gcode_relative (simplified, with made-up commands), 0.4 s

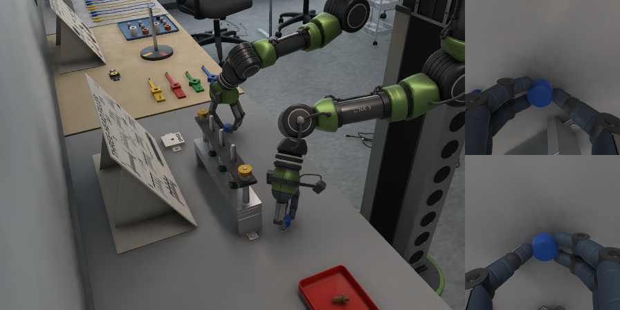R 408 -256 833, -1 1 -100, -69 72 2, 21, tips 0 -18 145, 12 21 146, -12 19 146. L 446 176 832, -1 -1 -100, 72 69 -2, 20, tips 0 18 146, 12 -19 147, -12 -19 146. Base. Camera 817 795 1549, -30 -75 -59, -91 40 -5

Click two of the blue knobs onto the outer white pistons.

T1 G91 G1 X6.1 Y9.9 Z46.0 A0.0 B0.1 C2.0 S6.0
T2 G91 G1 X-1.3 Y-8.8 Z39.8 A0.0 B0.1 C-1.5 S5.7
